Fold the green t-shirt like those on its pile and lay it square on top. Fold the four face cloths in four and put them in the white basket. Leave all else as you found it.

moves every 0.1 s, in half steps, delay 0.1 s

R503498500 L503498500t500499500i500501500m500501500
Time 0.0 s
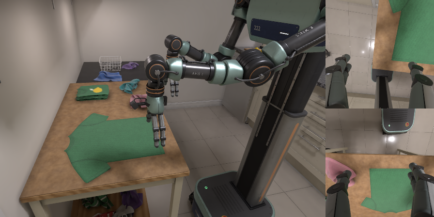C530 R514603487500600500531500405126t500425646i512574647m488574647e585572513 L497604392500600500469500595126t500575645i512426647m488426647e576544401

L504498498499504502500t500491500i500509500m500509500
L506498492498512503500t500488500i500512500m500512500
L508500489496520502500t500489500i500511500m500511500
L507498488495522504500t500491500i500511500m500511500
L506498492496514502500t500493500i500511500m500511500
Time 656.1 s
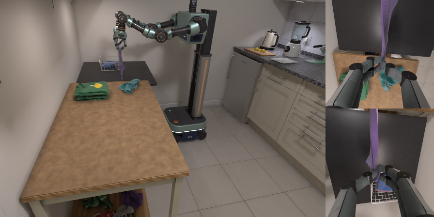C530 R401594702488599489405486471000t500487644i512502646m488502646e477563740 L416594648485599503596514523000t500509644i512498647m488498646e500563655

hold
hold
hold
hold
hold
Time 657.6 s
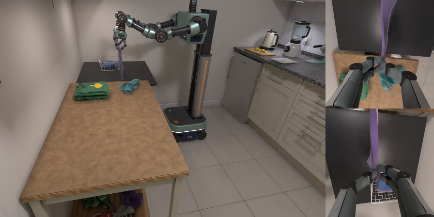C530 R401594702488599489405486471000t500487644i512502646m488502646e477563740 L416594648485599503596514523000t500509644i512498647m488498646e500563655

hold
R504504501500492500500 L504504501
R506514502500486500500 L506512502
R511522505500480500500 L510518503
R517524507500474500500 L518520503
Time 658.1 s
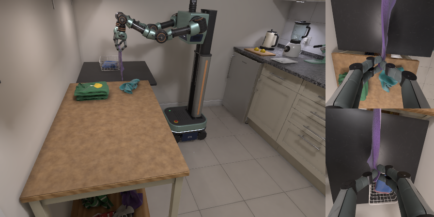C530 R402596703489599488408486464000t500487644i512502646m488502646e477564740 L417596649485599503596514523000t500509644i512498647m488498646e500564656

R529522508499476504500 L530520507499500504500
R541520512496482509500 L539518511497500510500
R548516515493488512500 L551514512497502515500
R554512517489494515500 L555512513500502517500
R550508517488498513500 L551510512510504517500
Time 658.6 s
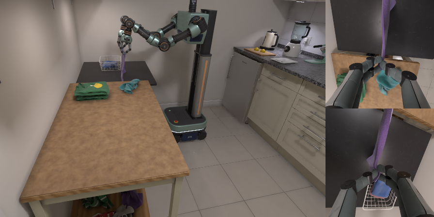C530 R411602705484597482417478449000t500488644i512502646m488502646e484581741 L426601651476597503595523522000t500509644i512498647m488498646e507581660

R545508516485500511500 L546510509519506519500
R543508512484500508500 L544510507521508518500
R543510512484502508500 L544510507520508517500
R547514514480502503500 L547512510515506516500
R549518518480502497500 L551516512511504513500
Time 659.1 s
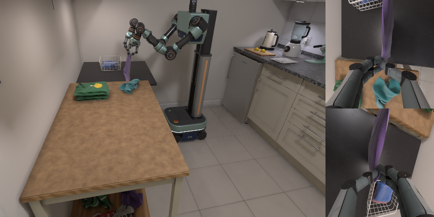C530 R423605709475591468419462455000t500488644i512502646m488502646e498598744 L438604654460590519591536522000t500508644i512498647m488498646e521599660

R541514515484502495500 L541514512506504509500
R529510511490502497500 L529510508504504508500
R515506503 L516506505
R504502501
hold
